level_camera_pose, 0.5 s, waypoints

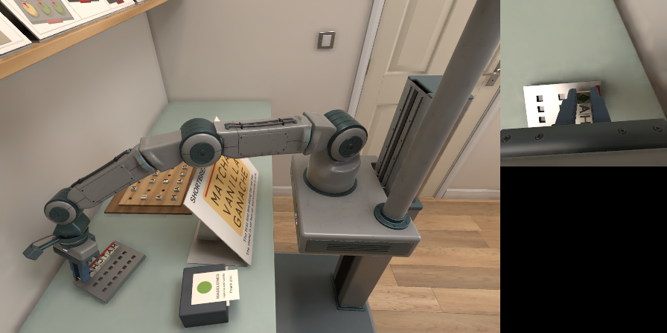R -478 666 355, -13 95 -28, -91 0 41, 19. Base. Camera 710, -2 64 77, 100 3 0
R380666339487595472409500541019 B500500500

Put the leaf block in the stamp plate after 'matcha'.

R381669339487595472409500541009
